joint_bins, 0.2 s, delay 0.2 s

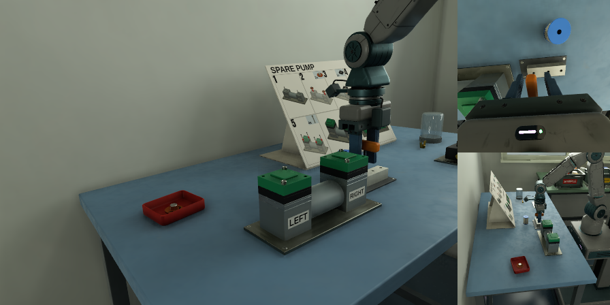R joints -16 11 -22 123 5 47 -9, 440 -24 61, -1 -1 -100, 2 -100 1, 44. Torso joints 430. Base. Camera 44 563 275, 82 -51 -26, -55 -83 -6

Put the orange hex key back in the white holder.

127 117 128 117 122 149 133 186 128 128 128 128
